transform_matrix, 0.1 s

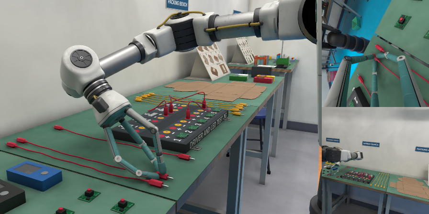R 354 87 813, -70 2 -72, 72 -3 -70, 8, tips 0 -9 198, 10 3 198, -12 3 198. Base. Camera 96 605 1102, 43 -87 -25, -90 -44 1
matrix: 0.034 0.717 -0.696 0.354 0.999 -0.026 0.022 0.087 -0.002 -0.697 -0.718 0.813; gripper: 0.008; thumb: 0.000 -0.009 0.198; index: 0.010 0.003 0.198; middle: -0.012 0.003 0.198
base: 0.000 0.000 0.000

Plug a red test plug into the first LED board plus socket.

matrix: 0.035 0.719 -0.695 0.354 0.999 -0.027 0.023 0.086 -0.002 -0.695 -0.719 0.830; gripper: 0.000; thumb: 0.000 -0.001 0.195; index: -0.003 -0.002 0.193; middle: 0.001 0.000 0.194
